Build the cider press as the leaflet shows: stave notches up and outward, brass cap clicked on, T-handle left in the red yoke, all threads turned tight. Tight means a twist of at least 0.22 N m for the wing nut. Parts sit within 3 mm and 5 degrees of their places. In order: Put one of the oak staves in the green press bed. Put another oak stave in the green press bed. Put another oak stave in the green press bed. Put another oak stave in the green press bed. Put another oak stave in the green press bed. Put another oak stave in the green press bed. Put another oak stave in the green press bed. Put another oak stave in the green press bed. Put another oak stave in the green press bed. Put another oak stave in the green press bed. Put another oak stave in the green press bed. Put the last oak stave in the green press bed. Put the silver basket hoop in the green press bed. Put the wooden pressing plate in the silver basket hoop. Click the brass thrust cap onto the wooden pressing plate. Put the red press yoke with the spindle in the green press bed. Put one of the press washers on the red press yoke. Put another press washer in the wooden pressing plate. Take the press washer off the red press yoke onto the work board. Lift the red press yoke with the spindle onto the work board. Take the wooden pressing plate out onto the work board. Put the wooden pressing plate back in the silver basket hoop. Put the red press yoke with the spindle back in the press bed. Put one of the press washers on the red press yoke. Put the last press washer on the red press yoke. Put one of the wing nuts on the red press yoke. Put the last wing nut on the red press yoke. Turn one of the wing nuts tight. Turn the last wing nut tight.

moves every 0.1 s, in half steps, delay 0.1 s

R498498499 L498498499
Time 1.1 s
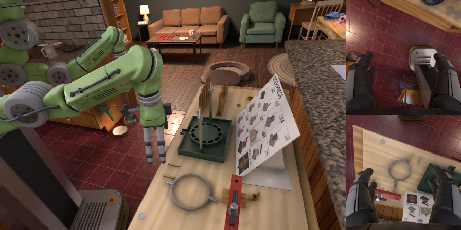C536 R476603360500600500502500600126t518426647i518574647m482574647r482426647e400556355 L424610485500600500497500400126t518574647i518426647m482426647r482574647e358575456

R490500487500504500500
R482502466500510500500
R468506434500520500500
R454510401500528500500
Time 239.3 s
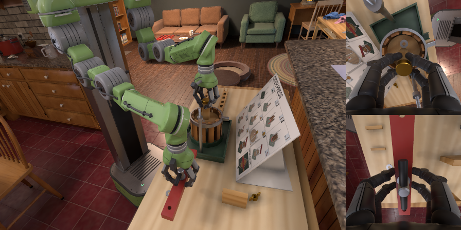C536 R491637350500600501593500464029t518478645i518523646m482523646r482478646e436569405 L522612425500600500427500568004t519511645i518490645m482491645r482511645e479569487

L498434504i500514493m500511495r500486494
L504442506t499492497i500513494m500510496r500487495
L514450508t499493497i501512495m501509496r501488495
L533460515r501489495
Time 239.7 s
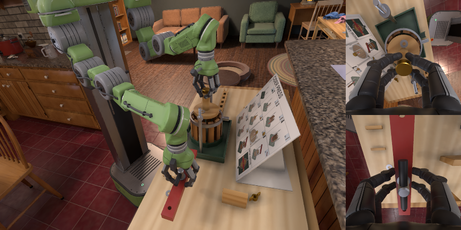C536 R491637350500600501593500464029t518478645i518523646m482523646r482478646e436569405 L523599425500600500427500568005t519511645i518490645m482491645r482511646e480561486

L559474524500498500500t499494497i501511495m501508497r501490495
R498492504 L580488533i501510496m501507498r501491496
L587502541498496499500t499495498i501509496m501506498
Re504492495 L585510550498496499500t499494498i501510496m501507497r501491496e551518509
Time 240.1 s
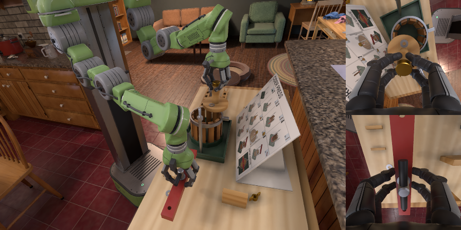C536 R491637350500600501593500464029t518478645i518523646m482523646r482478646e436569405 L536596429500600500426499567005t519511645i518490646m482490645r482511645e487556486

L577516562498496499500i501510495m501508496r501490496
L568518574499496497500
L559518579501496498500i501510496m501506498r501491497
L551520583501496498500t499495498i501509497m501506498r501492497
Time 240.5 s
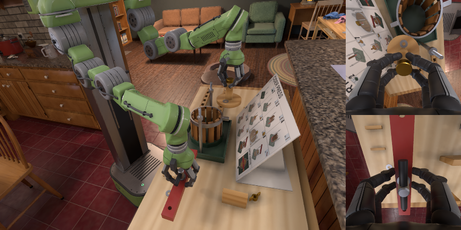C536 R491637350500600501593500464029t518478645i518523646m482523646r482478646e436569405 L552599441500600500424500565005t519511646i518490645m482491645r482511646e495559490

L548520585500496500500i501509497m501505498r501492497
L545522586500496500500i501508497m501505498r501493497
L545522587501496498500t499496498i501508496m501504498r501494497e518512539
L542524588501494498500i501507497m501504499r501494498e516510538
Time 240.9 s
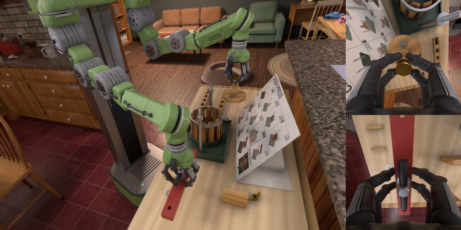C536 R491637350500600501593500464029t518478645i518523646m482523646r482478646e436569405 L562604458499600500422500563006t519511646i518489646m482490645r482511646e499563498

L542522588t499497499i501506497m501503499r501495498e519512537
L542524588500496500500t499496498i501508496m501505498r501493497
R497492503 L542522588500496500500t499495498i501509496m501506498r501492497
L543520587501496498500i501509497m501506498r501492497
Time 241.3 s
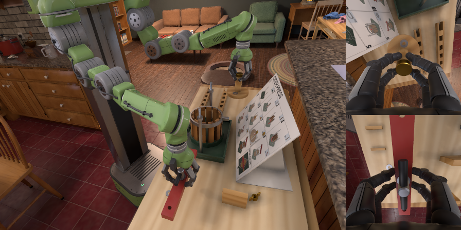C536 R491637350500600501593500464029t518478645i518523646m482523646r482478646e436569405 L572610475499600500420500560006t519512646i518489645m482490646r482511646e503566506

L540522588501496498500t499494497i501510496m501507497r501491496
L538524587501496498500i501510496m501507497r501491496
L540524588501496498500i501510496m501506498r501491497
L541526586499496497500i501510496m501507498r501491497
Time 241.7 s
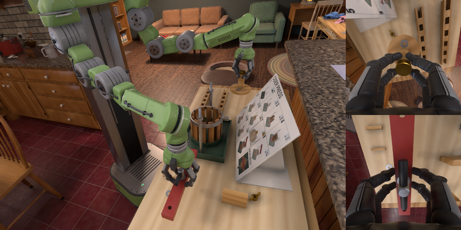C536 R491637350500600501593500464029t518478645i518523646m482523646r482478646e436569405 L581616493499600500419499558005t519511645i518490646m482490645r482511646e507569513

L541526586499496497500i501512495m501508497r501490496
L539528585501496498500i501511495m501508496r501490495
L537532584501496498500i501510496m501507497r501491496
L534542576501496498500i501510496m501507497r501491496
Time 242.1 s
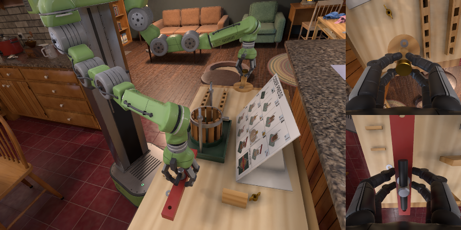C536 R491637350500600501593500464029t518478645i518523646m482523646r482478646e436569405 L590622510499600500417500556005t519511645i518490646m482490646r482511646e514570521

L528552565501496498500i501511495m502508497r502490496
L519558546i502511495m502508497r502490496
L507558523i502511495m502508497r502490496
L499542506i502511495m502508497r502490496
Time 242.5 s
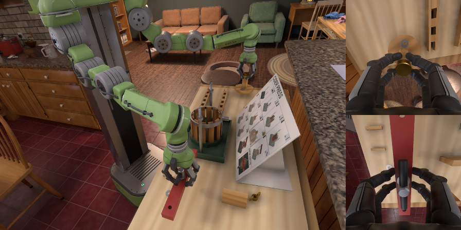C536 R491637350500600501593500464029t518478645i518523646m482523646r482478646e436569405 L596634522499600500416499554005t519511645i518490645m482490646r482511646e519573526

L496518498i502511495m502508497r502490496
L496500498i502511495m502508497r502490496
Lt499493497i502511495m502508496r502490495
Li502511495m502508496r502490495
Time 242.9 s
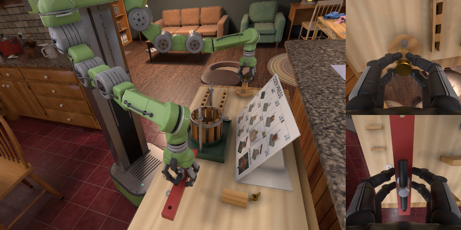C536 R491637350500600501593500464029t518478645i518523646m482523646r482478646e436569405 L596638522500600500416500554005t519511645i518490645m482490646r482511646e519575527

Li502511495m502508497r502490496
Li502512494m502508496r502489495
L495494498t499492497i502513494m502510496r502488495
L493494497i502513494m502510496r502488495
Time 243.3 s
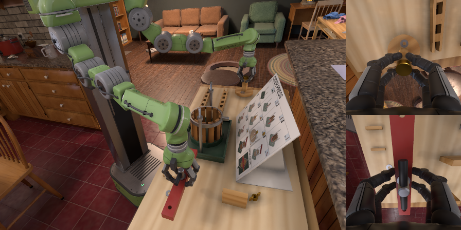C536 R491637350500600501593500464029t518478645i518523646m482523646r482478646e436569405 L597638522500600500416500554005t519511645i518490645m482491645r482511645e519575527

Li502513494m502510496r502487495
Li502513494m502509496r502488495
Lt499493497i502512495m502508497r502489496
Lt499494497i502510495m502507497r502490496
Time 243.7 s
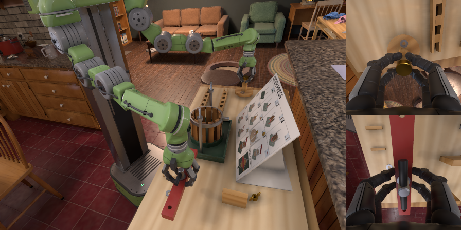C536 R491637350500600501593500464029t518478645i518523646m482523646r482478646e436569405 L596638522500600500416500554005t519511645i518490645m482491645r482511646e518575527

L491492496506498496500i502510495m502506497r502491496
L485486489513498490500t499495498i502509496m502506498r502491497
L480486480520498485500t499494498i502511496m502507497r502490496
L478486475526500481500t499493497i502513494m502509496r502488495
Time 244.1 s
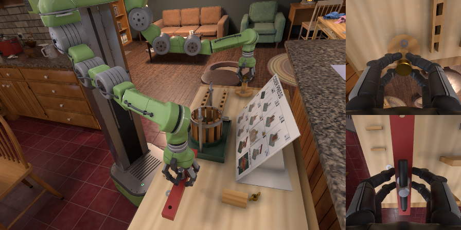C536 R491637351500600501593500464029t518478645i518523646m482523646r482478646e436569405 L595637521504600506415500553005t519511645i518490645m482490645r482511646e516577525

L477490472529500480500i502512495m502509496r502489495
L477492472529500480500t499494497i502511495m502508497r502490495
L477496472529500480500i502510496m502507498r502491496
L477498472528500482500t499495498i502510496m502507497r502491496
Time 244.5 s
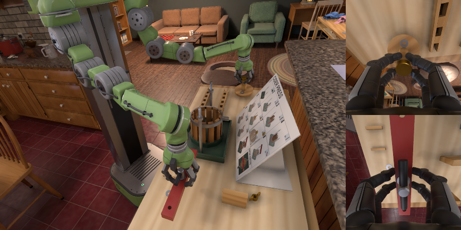C536 R491637350500600501593500464029t518478645i518523646m482523646r482478646e436569405 L591636515518595525416502553005t519511645i518490645m482490645r482511646e506586519

L477498472528500482500t499494498i502511495m502508497r502490496
L478500475525500483500i502511495m502508496r502490496
L479502478522500484500i502511495m502508497r502490496
L481502479522498486500i502510496m502507497r502491496
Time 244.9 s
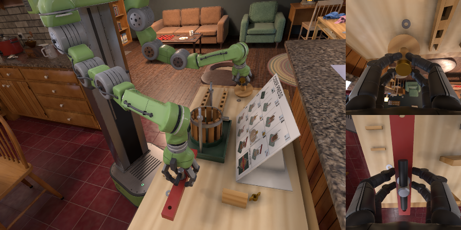C536 R491637350500600501593500464029t518478645i518523646m482523646r482478646e436569405 L588636511530586541416503554005t519511645i518490645m482490646r482511646e498592513

L484502482519498487500t499495498i502509496m502506497r502492496
L485502485518500488500i502509496m503505497r502492496
L486500487516500489500t499496498i503509496m503505498r503492497
L488500488513500490500t499495498i503509496m503506498r503492497
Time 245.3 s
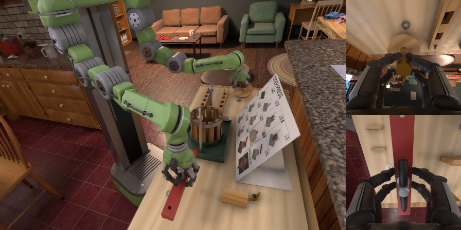C536 R491637350500600501593500464029t518478645i518523646m482523646r482478646e436569405 L585636507537577552416504554005t519511645i518490645m482490645r482511646e493595509

L489500491510500491500t499494497i503511495m503508497r503490496
L491500492510500493500i503511495m503508496r503489495
Li503511495m503508496r503490495
Re503518497 Lt499493497i503512495m503509496r503489495e502510496
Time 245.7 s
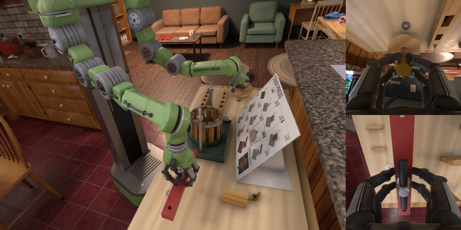C536 R491637350500600501593500464029t518478645i518523646m482523646r482478646e436569405 L584637505541571558416504554005t519511645i518490645m482490645r482511646e491597508

Lt499492497i503514494m503511496r503487494
Lt499491496i503516493m503512495r503485493
Li503515493m503512495r503486493
Li503514494m503511495r503486494
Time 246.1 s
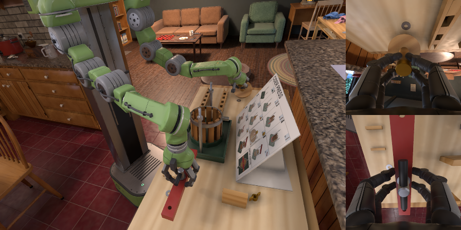C536 R491637350500600501593500464029t518478645i518523646m482523646r482478646e436572405 L584637505541570558416504554005t519511645i518490645m482491645r482511645e491598507

Lt499492497i503514494m503510495r503487494
L497498503i503514494m503510496r503487495
L498498504i503514494m503510496r503488495
Lt498493497i503513494m503509496r503488495
Li503512494m503509496r503489495
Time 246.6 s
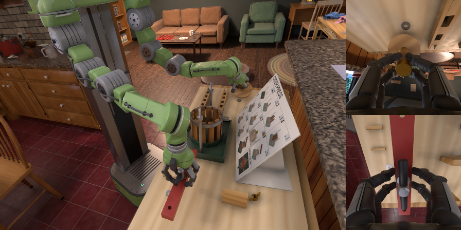C536 R491637350500600501593500464029t518478645i518523646m482523646r482478646e436572405 L584637505541571558416504554005t519511645i518490645m482491646r482511646e491598507

Lt499494497i503511495m503508496r503490495
Lt499495498i503511496m503507497r503490496
L496488500i503511496m503507497r503490496
L495468498t499494498i503511496m503508497r503490496
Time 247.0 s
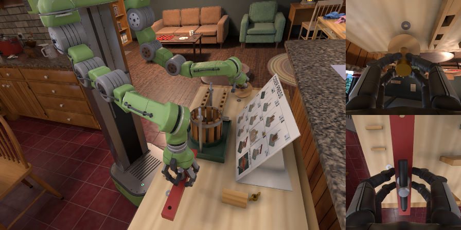C536 R491637350500600501593500464029t518478645i518523646m482523646r482478646e436572405 L584637505541571558416504554005t519511645i518490645m482490646r482511646e491598507

L488446484i503511495m503508496r503490495
L477430459i503510495m503507497r503490496
L464426434494500504500t499495498i503509496m503507497r503491496
L455430413484500511500i503509496m503506497r503492496e512462462
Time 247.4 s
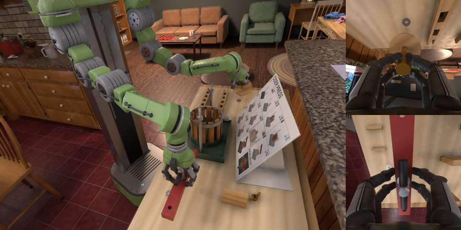C536 R491637350500600501593500464029t518478645i518523646m482523646r482478646e436572405 L582628501541571558416504554005t519511645i518490645m482490646r482511646e490595506

L450436399478500516500t499496498i503509496m503506497r503492496e517454457
L448440394474500519500i503508496m503506497r503492496
L448444394474500519500t499495498i503509496m503507497r503491496
L448446394473500521500t499494498i503510495m503508497r503490496
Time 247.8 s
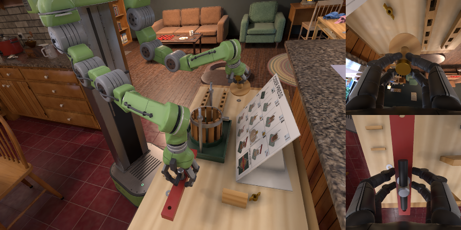C536 R491637350500600501593500464029t518478645i518523646m482523646r482478646e436571405 L572616481535581547416504554005t519511645i518490645m482490645r482511645e492587498

L446446393473500521500i503511495m503508497r503490496
L445448393471500520500i503511495m503508497r503490496
L442450394472500518500i503511496m503508497r503490496
L441452395472498518500i503511496m503508497r503490496
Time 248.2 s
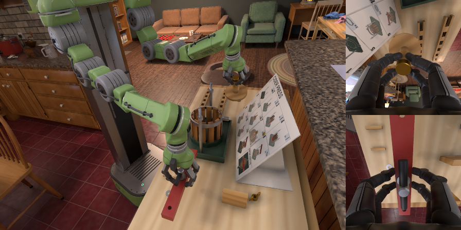C536 R491637350500600501593500464029t518478645i518523646m482523646r482478646e436571405 L562606459523592531416502554004t519511645i518490645m482490645r482511645e493571490

L433456398473498521500i503510496m503508497r503490496
L425462403473498521500i503510495m503507497r503491496
L411466415472498518500t499495498i503509496m503506498r503492497
L395474432472498518500t499496498i503508496m503505498r503493497e468484499
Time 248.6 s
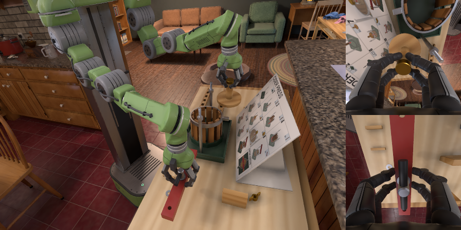C536 R491637350500600501593500464029t518478645i518523646m482523646r482478646e435571405 L548598438510598515415501553004t519511645i518490645m482490645r482511645e492557485

L391484454478496516500i503508496m503505498r503493497e462504507
L401498472487496510500i503508496m503505498r503493497
L426514485i503509496m503506497r503492497
L456530491t499494498i503510496m503508497r503490496
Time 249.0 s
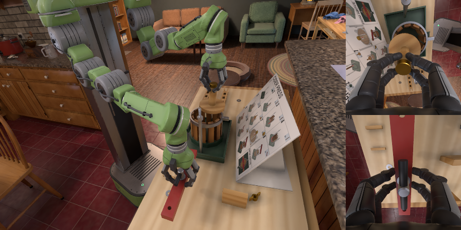C536 R490637350500600501593500464029t518478645i518523646m482523646r482478646e435571405 L528595426501600500414501552005t519511645i518490645m482490646r482511645e483557486

L479532497i503511496m503508497r503490496
Li503511495m503508497r503490496
Li503510495m503507497r503491496
L498496505t499495498i503509496m503506498r503492497
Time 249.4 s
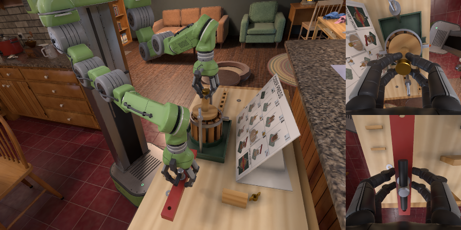C536 R491637350500600501593500464029t518478645i518523646m482523646r482478646e436571405 L522601424500600500414500551004t519511646i518490645m482490645r482511645e480561486

Lt499496498i503508496m503505498r503493497
Li503507497m503504499r503494498
Lt499497499i503507497m503504499r503494498
Li503507497m503505498r503493498
